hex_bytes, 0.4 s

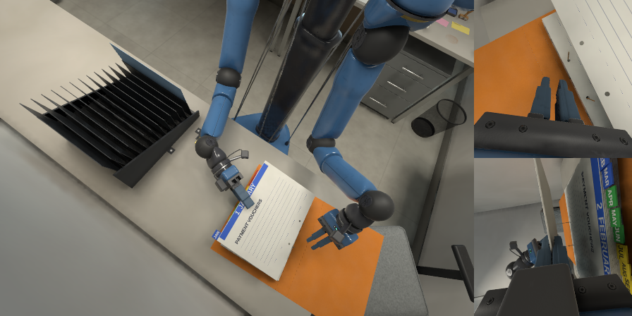R 107 655 114, 61 13 -78, -12 99 7, 6. L 318 680 4, -38 84 -38, -43 20 88, 13. Base. Camera 760, 10 92 37, 99 -11 0

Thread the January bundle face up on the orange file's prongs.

7C480C8D48097B97FEFF1800800800800800800DBC800800800
